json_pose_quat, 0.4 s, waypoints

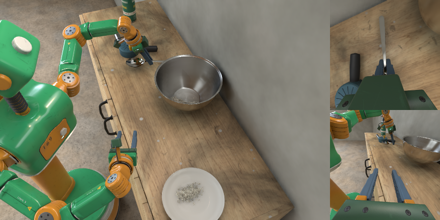R 337 116 94, -38 84 -39, 91 42 1, 40. L 221 531 35, 31 27 -91, 49 -87 -9, 8. Camera 650 -280 878, -24 55 -80, 92 40 0
{"right": {"position": [0.337, 0.116, 0.094], "rotation": [0.466, -0.447, -0.702, -0.301], "gripper": 0.040}, "left": {"position": [0.221, 0.531, 0.035], "rotation": [0.094, -0.948, -0.239, -0.189], "gripper": 0.008}}

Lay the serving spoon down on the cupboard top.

{"right": {"rotation": [0.466, -0.447, -0.702, -0.300]}, "left": {"position": [0.245, 0.549, 0.022], "rotation": [0.107, -0.925, -0.315, -0.185], "gripper": 0.000}}
